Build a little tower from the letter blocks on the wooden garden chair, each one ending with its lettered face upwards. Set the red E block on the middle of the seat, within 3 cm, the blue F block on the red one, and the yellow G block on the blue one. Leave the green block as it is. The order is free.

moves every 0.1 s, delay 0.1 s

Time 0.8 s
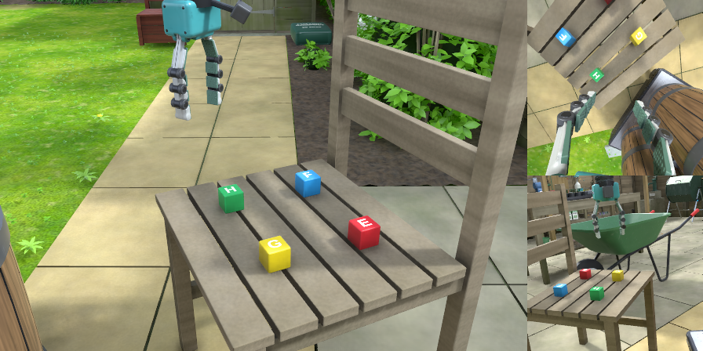C527 R474565439499600500454500411072

R551518485500481499500
R550518486500480499500
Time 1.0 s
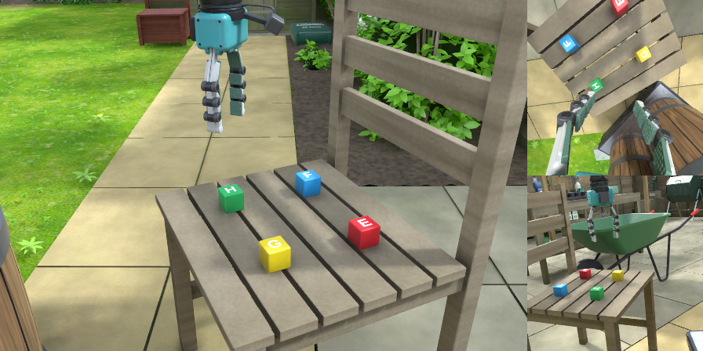C527 R485569436499600500467500406072

R550519486499480499500
R550520486499481499500
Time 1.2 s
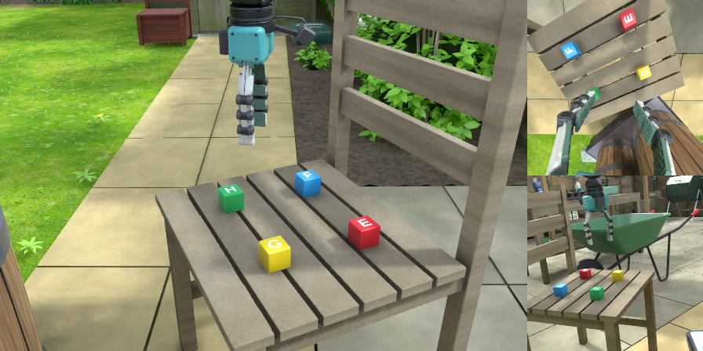C527 R496574433499600501481500402072

R550520486500481499500
R550521486500481499500
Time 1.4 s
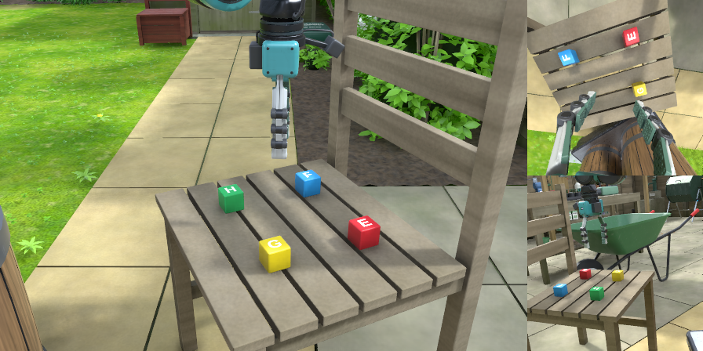C527 R507578430499600500495500400072

R549522486500481499500
R548523487500481499500
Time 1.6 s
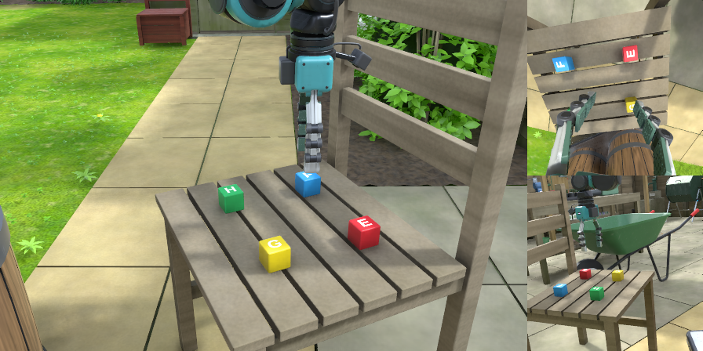C527 R518583428499600500509500400072

R544525488500481499500
R539528489500483499500
